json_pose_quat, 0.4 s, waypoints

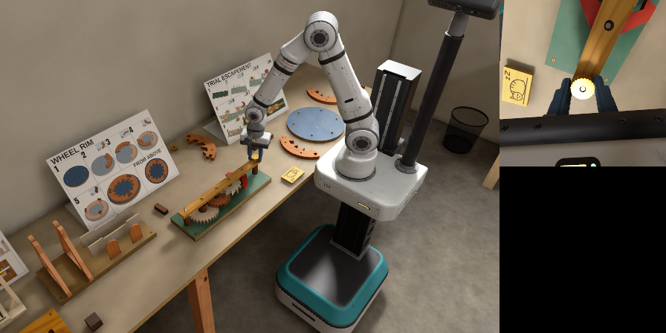R 245 -338 85, 1 0 -100, 43 -90 0, 30. Base. Camera 1156 421 1113, -56 -48 -67, -65 76 0
{"arm": {"position": [0.245, -0.338, 0.085], "rotation": [0.002, -0.976, -0.219, -0.004], "gripper": 0.030}, "base": [0.000, 0.000, 0.000]}

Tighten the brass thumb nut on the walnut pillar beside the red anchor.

{"arm": {"position": [0.245, -0.339, 0.085], "rotation": [0.004, -0.973, 0.229, 0.000], "gripper": 0.020}}
